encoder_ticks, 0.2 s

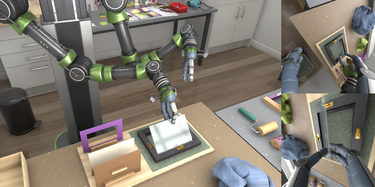R joints -64 36 62 -63 -65 -110, 512 336 109, 50 5 -86, -86 -8 -50, 2, tips 0 -9 145, 12 10 147, -12 10 147. L joints 70 6 124 79 -106 128, 365 490 204, 48 -22 -85, 77 -36 53, 126, tips 0 75 145, 12 -74 147, -12 -74 147. Torso joints 550. Base. Camera 1157 -65 809, -75 29 -60, 35 94 1
1315,2462,2758,1329,1313,793,2,0,-9,145,12,10,147,-12,10,147,2849,2120,3464,2949,847,3507,126,0,75,145,12,-74,147,-12,-74,147,550,0,0,2048

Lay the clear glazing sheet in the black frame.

1316,2462,2754,1380,1298,776,20,0,-20,145,12,20,147,-12,21,147,2849,2120,3463,2949,847,3507,126,0,75,145,12,-74,147,-12,-74,147,550,0,0,2048
